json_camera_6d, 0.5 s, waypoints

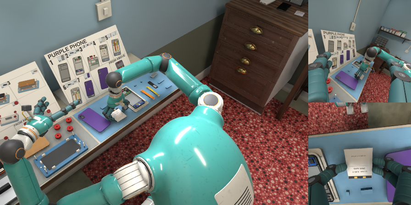R -182 61 1261, -4 68 74, -73 48 -48, 53, tips 0 -36 134, 12 35 134, -12 35 135. L -344 1 922, 33 -62 71, 91 3 -40, 126, tips 0 75 145, 12 -74 147, -12 -74 147. Base. Camera 967, 4 -70 -72
{"right": {"position": [-0.182, 0.061, 1.261], "rotation": [0.679, 0.560, -0.476, -0.733, 0.480, -0.481], "gripper": 0.053, "thumb": [0.000, -0.036, 0.134], "index": [0.012, 0.035, 0.134], "middle": [-0.012, 0.035, 0.135]}, "left": {"position": [-0.344, 0.001, 0.922], "rotation": [-0.230, -0.786, -0.573, 0.914, 0.027, -0.405], "gripper": 0.126, "thumb": [0.000, 0.075, 0.145], "index": [0.012, -0.074, 0.147], "middle": [-0.012, -0.074, 0.147]}, "base": [0.000, 0.000, 0.000]}

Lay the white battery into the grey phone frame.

{"right": {"position": [-0.182, 0.061, 1.263], "rotation": [0.682, 0.560, -0.471, -0.730, 0.478, -0.489], "gripper": 0.047, "thumb": [0.000, -0.031, 0.131], "index": [0.012, 0.033, 0.134], "middle": [-0.012, 0.031, 0.134]}, "left": {"position": [-0.343, 0.001, 0.922], "rotation": [-0.228, -0.787, -0.574, 0.916, 0.027, -0.401], "gripper": 0.126, "thumb": [0.000, 0.075, 0.145], "index": [0.012, -0.074, 0.147], "middle": [-0.012, -0.074, 0.147]}, "base": [0.001, 0.000, 0.000]}
